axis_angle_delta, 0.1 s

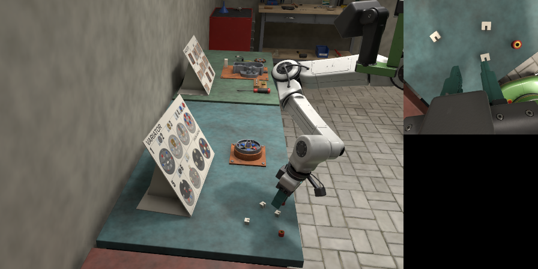R 598 293 88, 32 -5 -95, -14 -99 0, 32. Base. Camera 362 1235 799, 43 -78 -46, -87 -49 1

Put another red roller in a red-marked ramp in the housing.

position: -3.0 3.9 -2.8; rotation: -0.24 -0.97 -0.01 2.3
base: 0.0 0.0 0.0
